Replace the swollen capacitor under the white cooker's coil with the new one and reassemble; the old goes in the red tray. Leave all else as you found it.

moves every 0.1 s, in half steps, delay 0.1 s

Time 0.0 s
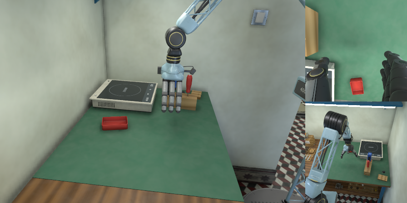C525 R523602473499600500496500400152t500408676i530590678m500590678r470590678e603449469

hold
R483504499t500503500i500497500m500497500r500497500
R460510498500498500500t500507500i500493500m500493500r500493500
R431518495500494500500t500510500i500490500m500490500r500490500
R410524496500492500500t500510499i500490499m500490499r500490499
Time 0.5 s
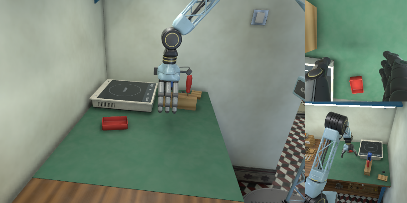C525 R512605473500600499499499400142t500416677i530581679m500581679r470581679e598454470

R395526495500492500500t500509499i500490499m500490499r500490499
R390528495501492501500t500508500i500490500m500490500r500490500
R388528493501492501500t500507500i500490500m500490500r500490500
R388526493501492501500t500507500i500494500m500494500r500494500
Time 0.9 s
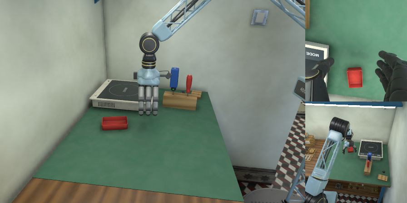C525 R488610472501600499505499400120t500425676i530569678m500569678r470569678e584471470

R390528495501492501500t500507500i500495500m500495500r500495500
R391528493501492501500t500503500i500499500m500499500r500499500
R397526494501494501500t500504501i500494501m500494501r500494501
R410522496500494503500t500498499i500498500m500498500r500498500
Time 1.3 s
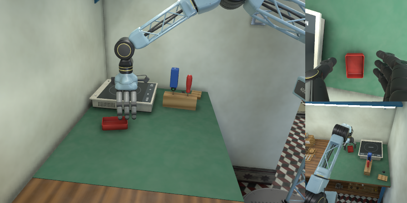C525 R468616471501600500510500401113t500430677i530566678m500566678r470566678e570493466

R431516495t500501499
R452512498503496503500t500503500i500499500m500499500r500499500
R470506497t500515500i500493500m500493500r500493500
Rt500502500i500501500m500501500r500501500
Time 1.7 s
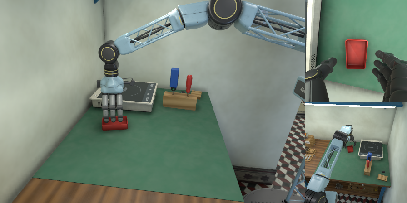C525 R456618470501600500513500401101t500436676i530561678m500561678r470561678e565508463

Rt500500499i500502500m500502500r500502500
hold
Rt500498500
R504514502
